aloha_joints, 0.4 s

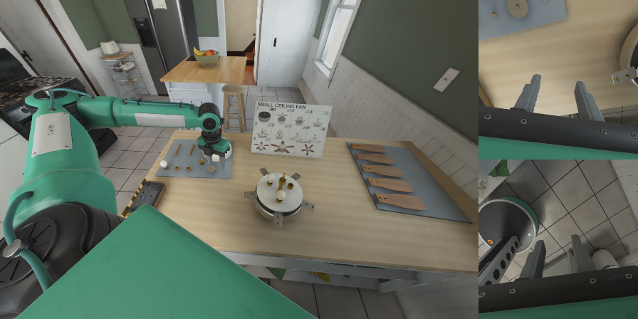R joints 92 122 -79 130 -83 100 10, 241 -563 302, 1 0 -100, -2 -100 0, 38. L joints 103 70 -110 122 90 -81 -125, 467 346 208, 0 -1 -100, 7 -100 1, 49. Torso joints 745. Base. Head 30 45. Camera 123 40 679, 61 35 -71, 50 -87 0
[1.793, 1.230, -1.911, 2.136, 1.565, -1.414, -2.182, 0.45, 1.603, 2.127, -1.380, 2.276, -1.443, 1.741, 0.177, 0.34, 0.745, 0.000, 0.000, 0.000, 0.522, 0.786]

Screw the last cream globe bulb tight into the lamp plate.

[1.773, 1.452, -1.942, 2.031, 1.517, -1.403, -1.997, 0.45, 1.603, 2.126, -1.379, 2.276, -1.444, 1.742, 0.178, 0.34, 0.745, 0.000, 0.000, 0.000, 0.522, 0.786]
